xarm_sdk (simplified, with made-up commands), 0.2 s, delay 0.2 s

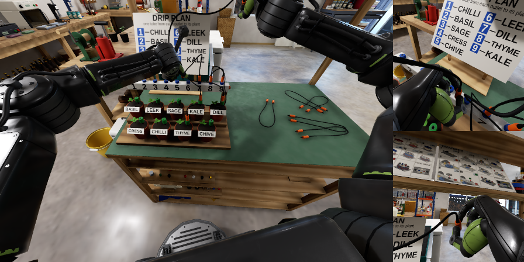R 638 -288 448, 89 8 -45, 42 -52 74, 2, tips 20 33 107, 20 56 108, 6 45 63, -10 43 56, -22 42 51. L 683 -82 217, 38 -58 -72, -82 -57 3, 2, tips 18 -34 106, 20 -56 109, 7 -45 62, -10 -43 56, -22 -42 51. Base. Camera 101 -19 493, 65 -14 -74, -21 -98 0
right.set_servo_cartesian([638.0, -288.2, 447.8, 121.4, -29.9, 78.0])
right.set_gripper_position(22)
right.move_thumb(19.9, 33.3, 106.6)
right.move_index(20.1, 56.1, 108.0)
right.move_middle(6.4, 45.3, 62.8)
right.move_ring(-10.1, 43.1, 55.7)
right.move_little(-21.9, 41.6, 50.5)
left.set_servo_cartesian([683.3, -81.8, 217.2, 177.8, -43.7, -53.8])
left.set_gripper_position(18)
left.move_thumb(18.0, -33.7, 106.4)
left.move_index(20.2, -56.1, 108.5)
left.move_middle(6.7, -45.3, 62.5)
left.move_ring(-9.7, -43.1, 55.8)
left.move_little(-22.2, -41.6, 50.6)
base.move(0.0, 0.0, 0.0)

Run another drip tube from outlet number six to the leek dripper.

right.set_servo_cartesian([641.0, -288.1, 448.1, 121.3, -29.8, 78.0])
right.set_gripper_position(0)
right.move_thumb(20.1, 39.5, 103.5)
right.move_index(20.7, 47.4, 102.4)
right.move_middle(6.5, 44.6, 62.6)
right.move_ring(-10.4, 42.5, 56.0)
right.move_little(-21.4, 41.2, 51.1)
left.set_servo_cartesian([683.3, -81.9, 217.1, 177.8, -43.7, -53.8])
left.set_gripper_position(0)
left.move_thumb(18.7, -40.1, 103.1)
left.move_index(20.5, -47.5, 103.8)
left.move_middle(6.7, -44.5, 63.0)
left.move_ring(-9.8, -43.2, 55.7)
left.move_little(-22.0, -41.6, 50.6)
base.move(0.0, 0.1, 0.0)
